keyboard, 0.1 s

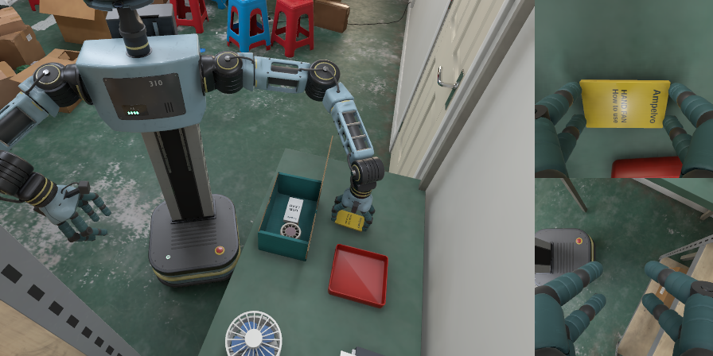R -394 686 441, 43 90 7, 15 0 -99, 38, tips 19 -27 131, 19 27 131, -19 27 131, -19 -27 131. L 272 882 597, 0 100 0, 93 0 -37, 81, tips 19 50 133, 19 -48 133, -19 -47 133, -19 49 133. Base. Camera 911, 1 76 65, 100 -1 0

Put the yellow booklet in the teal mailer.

L> d4 r12 w16 x15
